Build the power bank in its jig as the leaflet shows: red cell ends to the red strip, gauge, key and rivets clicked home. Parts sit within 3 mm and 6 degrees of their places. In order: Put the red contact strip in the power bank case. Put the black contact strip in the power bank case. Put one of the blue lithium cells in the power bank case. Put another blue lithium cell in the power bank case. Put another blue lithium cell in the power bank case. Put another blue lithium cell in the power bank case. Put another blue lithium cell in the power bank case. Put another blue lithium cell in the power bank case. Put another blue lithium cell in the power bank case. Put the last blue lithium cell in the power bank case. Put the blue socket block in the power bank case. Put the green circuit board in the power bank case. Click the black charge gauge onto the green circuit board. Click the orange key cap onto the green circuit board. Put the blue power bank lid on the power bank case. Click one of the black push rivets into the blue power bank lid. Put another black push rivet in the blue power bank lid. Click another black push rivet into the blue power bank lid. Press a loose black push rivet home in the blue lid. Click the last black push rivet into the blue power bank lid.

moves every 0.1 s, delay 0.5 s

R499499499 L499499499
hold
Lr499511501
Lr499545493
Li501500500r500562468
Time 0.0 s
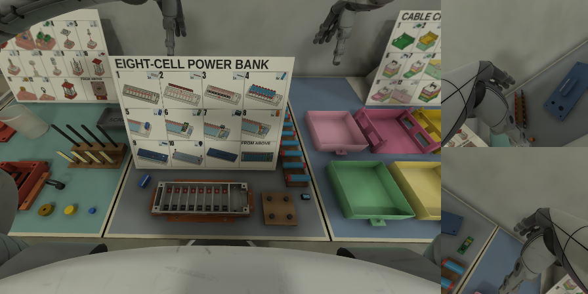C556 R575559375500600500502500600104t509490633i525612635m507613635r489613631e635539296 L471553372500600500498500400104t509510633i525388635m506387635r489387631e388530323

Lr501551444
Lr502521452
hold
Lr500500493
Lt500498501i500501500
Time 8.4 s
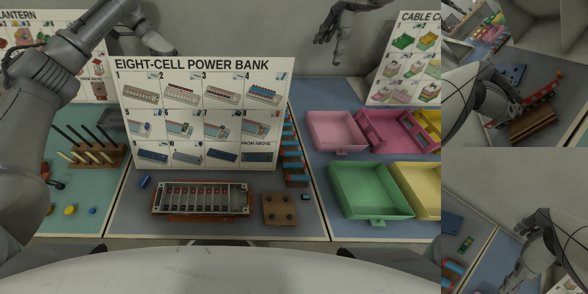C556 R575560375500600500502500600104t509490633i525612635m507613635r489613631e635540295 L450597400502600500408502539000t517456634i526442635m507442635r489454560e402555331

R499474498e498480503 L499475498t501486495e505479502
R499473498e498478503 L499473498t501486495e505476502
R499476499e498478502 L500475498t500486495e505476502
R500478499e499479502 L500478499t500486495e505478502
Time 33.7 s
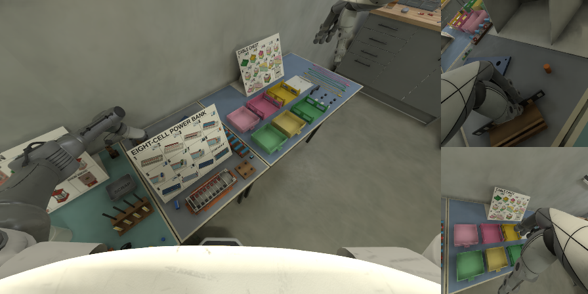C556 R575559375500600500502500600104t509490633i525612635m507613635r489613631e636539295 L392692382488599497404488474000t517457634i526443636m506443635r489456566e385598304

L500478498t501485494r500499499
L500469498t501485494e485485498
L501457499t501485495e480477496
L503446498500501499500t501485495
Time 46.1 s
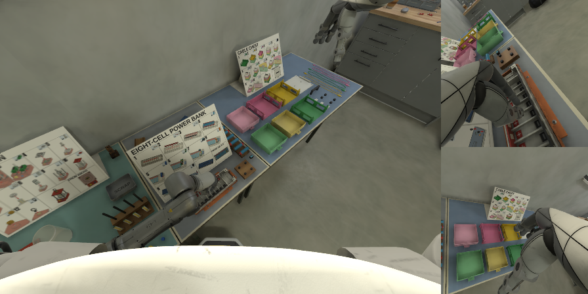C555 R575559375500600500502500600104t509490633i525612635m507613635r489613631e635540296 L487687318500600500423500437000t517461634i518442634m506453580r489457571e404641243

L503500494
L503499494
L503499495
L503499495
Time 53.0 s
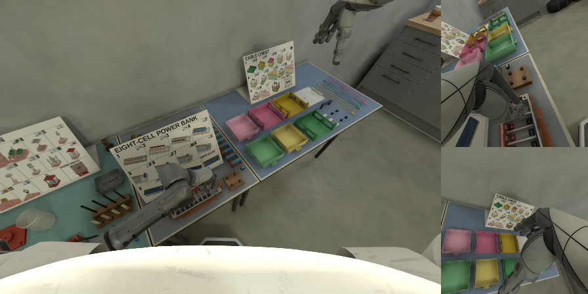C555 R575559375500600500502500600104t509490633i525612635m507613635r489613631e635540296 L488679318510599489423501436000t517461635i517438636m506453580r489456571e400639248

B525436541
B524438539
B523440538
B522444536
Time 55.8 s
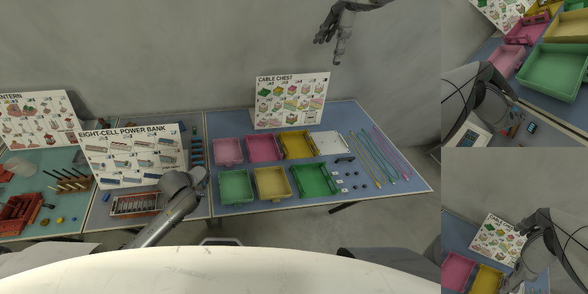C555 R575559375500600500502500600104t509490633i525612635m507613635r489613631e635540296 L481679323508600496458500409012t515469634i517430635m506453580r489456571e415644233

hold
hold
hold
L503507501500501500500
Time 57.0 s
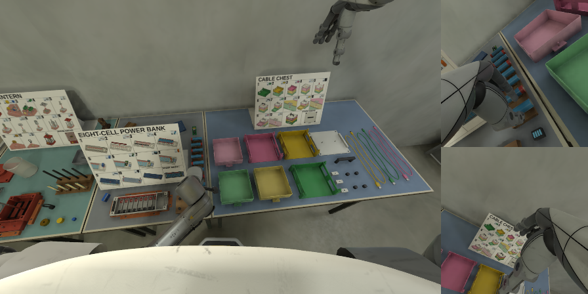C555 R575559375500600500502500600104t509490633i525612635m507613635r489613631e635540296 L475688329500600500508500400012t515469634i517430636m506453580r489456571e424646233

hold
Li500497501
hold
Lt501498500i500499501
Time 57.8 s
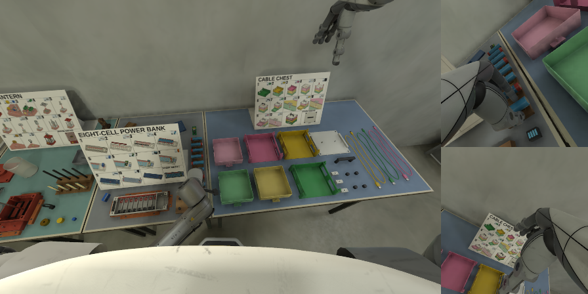C555 R575559375500600500502500600104t509490633i525612635m507613635r489613631e635540296 L475691329500600502508502400012t515469634i516431635m507453580r489456571e424646233

Li501505500
Lt501494498i501505498m500500499
Lt501487497i502511496m500500497r500500497
Lt502482495i503516494m500500496
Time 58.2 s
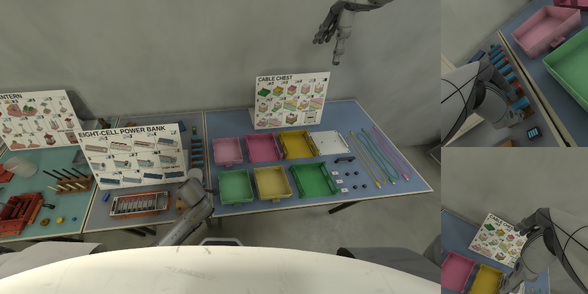C555 R575559375500600500502500600104t509490633i525612635m507613635r489613631e635540296 L475691329500600501508501400008t516466634i517431636m507453580r489456571e424646233

L499497499t501484495r500500497
L499491499t501484495i502517494m500500497r500500497
L497485499500501500500t501484495m500500497r500500497
L492481497499504500500t501484495m500500497r500499497e487498505
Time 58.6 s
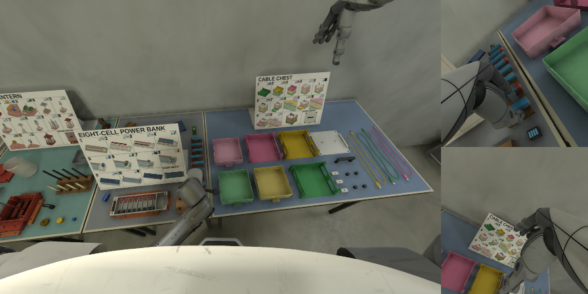C555 R575559375500600500502500600104t509490633i525612635m507613635r489613631e635540296 L475691329500600501509501400006t516466634i517435636m507453580r489456571e424646233

L481481494499509500500t502484495m500500497r500499497
L464484490498517500500t501484495m500500497r500499497
L450487487497523500500t501484495m500500497r500499497
L443490484497527500500t501484495m500500497e414463502
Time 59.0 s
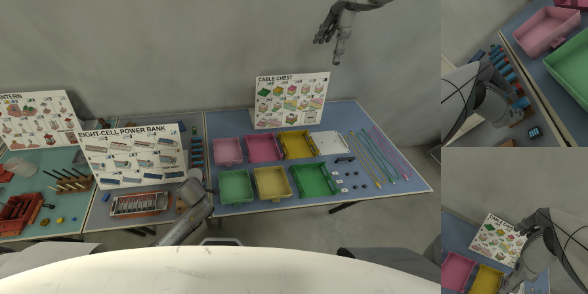C555 R575559375500600500502500600104t509490633i525612635m507613635r489613631e635540296 L475690329500600501509501400004t516464634i518435635m507453576r489456568e424646233

L441493483496529500500t501483495m500500497r500499498e409449505
L440495483496529500500t501483495m500499498r500499499e413436508
L440496483496529501500t501483495e421426511
L440498483497530501500t501484494
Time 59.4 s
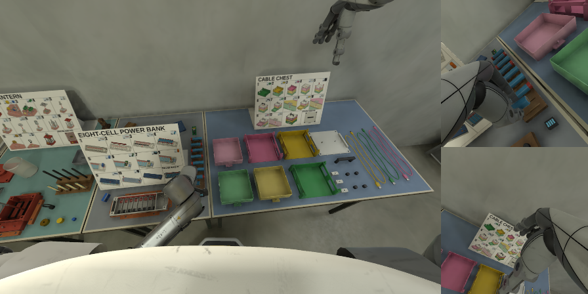C555 R575559375500600500502500600104t509490633i525612635m507613635r489613631e635540296 L469683327500600499498499400004t516464634i517435635m507452572r489455563e411643232

L441499484497530501500t501484494
L440500483497529502500t501484494
L441501484497528502500t501484495
L442502484498527502500t501484495
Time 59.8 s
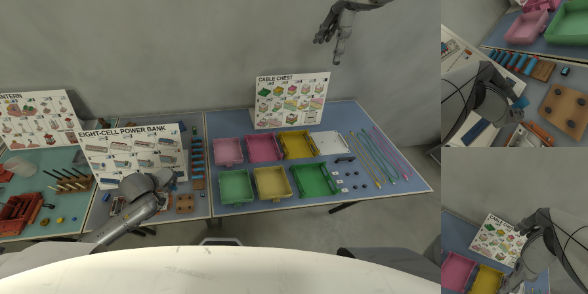C555 R575559375500600500502500600104t509490633i525612635m507613635r489613631e636540296 L442679319497600495454494411004t516464634i517435635m507452568r489454560e375622233

L443503485498526503500t501484495
L448505485498524503500t501483495e496465521
L457507488499520502500t501483495
L471510491499514501500t501483495
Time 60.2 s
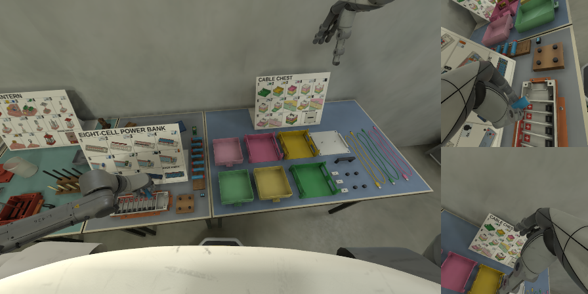C555 R575559375500600500502500600104t509490633i525612635m507613635r489613631e636540296 L417680312491599494420489441005t516464634i517435635m507451568r489454560e350588242

L484510495499508501500t501483494
L494506498499504501500t501483494
L498501499t501483494
Lt500484495
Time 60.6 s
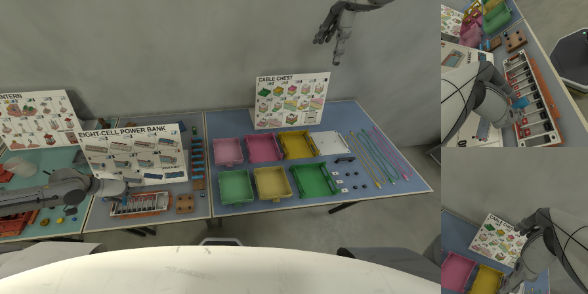C555 R575559375500600500502500600104t509490633i525612635m507613635r489613631e636540296 L395681307485599496405485472005t516464634i517435635m507451568r489454560e345564253

Lt500484495
Lt500484495
Lt500483494
L501499499t500483494
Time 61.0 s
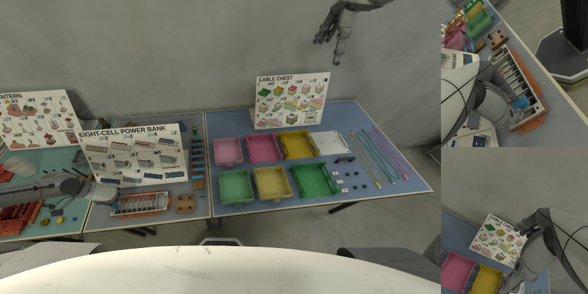C555 R575559375500600500502500600104t509490633i525612635m507613635r489613631e636540296 L385686304484599499402483490004t516464634i517435635m507451568r489454560e345564255

Lt500483494
Lt500484495
L501499499t500484495
Lt500484494
Lt500483494
L501502503493502499500t500483494
L502505507484504498500t500484495
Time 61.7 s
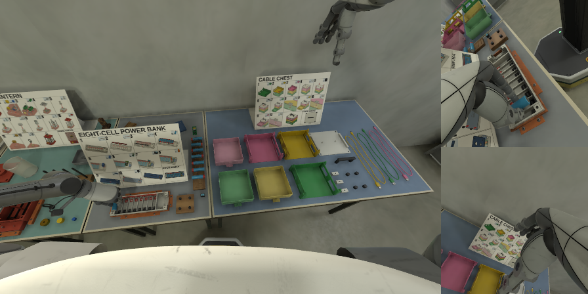C555 R575559375500600500502500600104t509490633i525612635m507613635r489613631e636540296 L384685304483599498402483490004t516464634i517435635m507451568r489454560e345564255

L503505508485504498500t500484495
L502504505491502499500t500483495
L501502501498500500500t500483494i503516494
L501501499504500501500t500483494
L500500498507500501500t500484494
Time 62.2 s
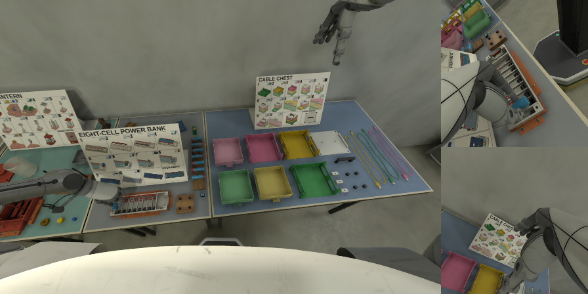C555 R575559375500600500502500600104t509490633i525612635m507613635r489613631e636540296 L385686304484598491402483493004t516464634i517435635m507451568r489454560e345565256

L501501498508500501500t499484494
L500502498506500501500t499484494
L500503497t499484495
L500502498t499484495
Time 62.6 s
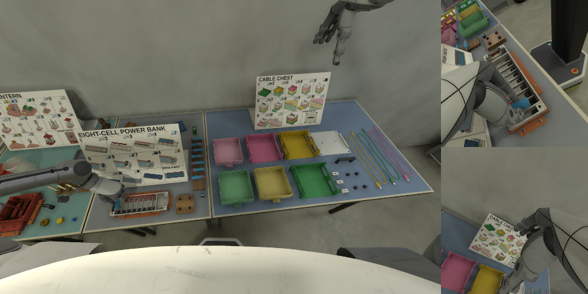C556 R575559375500600500502500600104t509490633i525612635m507613635r489613631e636540295 L385688305485597482401484497004t516464634i517435635m507451568r489454560e348571261

Lt499484495
Lt499484495
Lt499484495
Lt499487496i502514496
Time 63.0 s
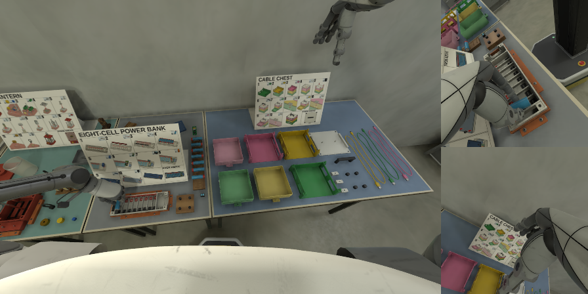C555 R575559375500600500502500600104t509490633i525612635m507613635r489613631e636540296 L385689306484598491402483496004t516463633i517435635m507451568r489454560e347570259

Lt500494498i501506498
Lt500501500i500500499
Li500500499
Lt500501500i500500499
Lt500501500i500500501
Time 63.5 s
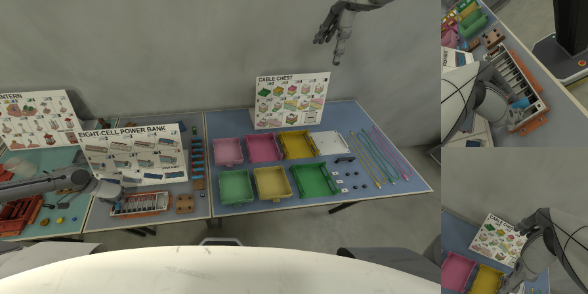C555 R575559375500600500502500600104t509490633i525612635m507613635r489613631e636540296 L385690305484598491402483496004t516463634i517435635m507451568r489454560e347570259

Lt500502500i500499500
Lt500503500i500497500
Lt499503500m500499503r500502504
Li499498500m500501507r500503507
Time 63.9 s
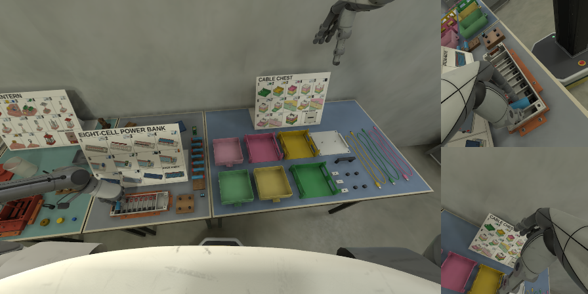C555 R575559375500600500502500600104t509490633i525612635m507613635r489613631e636540296 L385690305484598491402483496006t516465634i517433635m507451568r489454560e347570259

Lt500502500m500501504r500503507
L501495499m500501507r500501506
L501488499
L501482499m500500505r500499503
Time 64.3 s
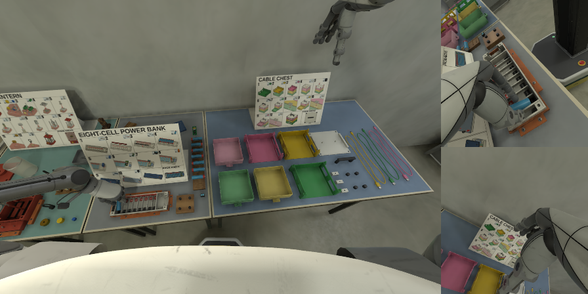C555 R575559375500600500502500600104t509490633i525612635m507613635r489613631e636540296 L385690305484598491402483496009t516467634i517431635m507451568r489454560e347570259

L500479499
L500481499m500500502
L500484499
L501490499
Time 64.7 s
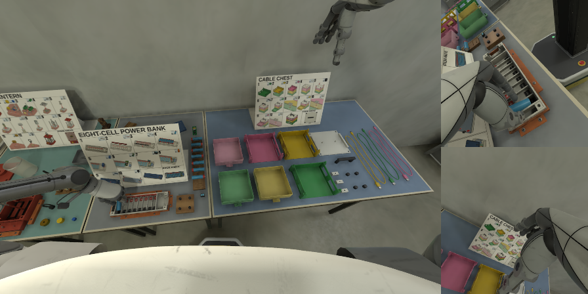C555 R575559375500600500502500600104t509490633i525612635m507613635r489613631e636540296 L385689305484598491402483496012t515469634i516429635m507453574r489457569e347570259

hold
L501499499
hold
hold
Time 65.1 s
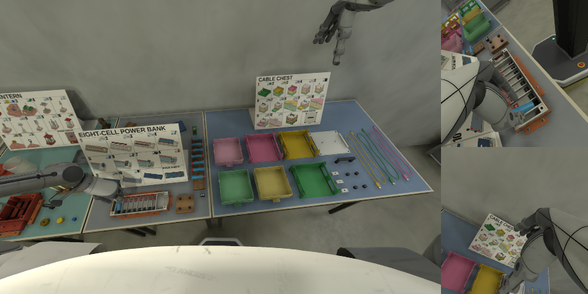C555 R575559375500600500502500600104t509490633i525612635m507613635r489613631e636540296 L385681305483598491402483496012t515470634i516429635m507453579r489456571e345563257

B501495504
B502484512
B503471522
B505459530
B506449536
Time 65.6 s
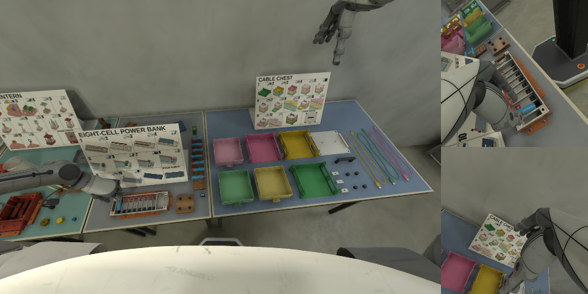C555 R575559375500600500502500600104t509490633i525612635m507613635r489613631e636540296 L385679305483598491402483496012t515470634i516429635m507453580r489456571e345562257

B507442541
B508439545
B509439546
B508442543
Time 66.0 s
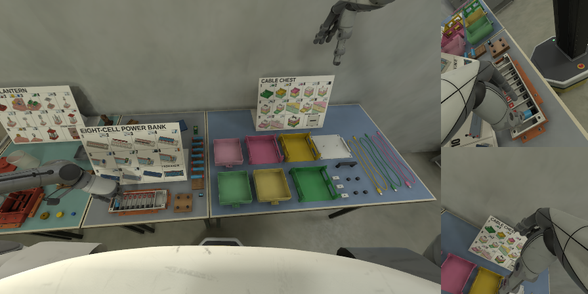C555 R576559375500600500502500600104t509490633i525612635m507613635r489613631e637540294 L387679306484598491401484496012t515470634i516429635m507453580r489456571e346562259

B507447539
B506455533
B504467525
B502479516
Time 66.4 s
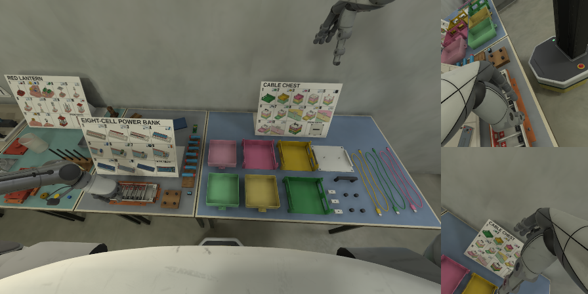C555 R575559375500600500502500600104t509490633i525612635m507613635r489613631e633540293 L385679306483598491402483496012t515470634i516429635m507453580r489456571e342562260

hold
hold
hold
hold
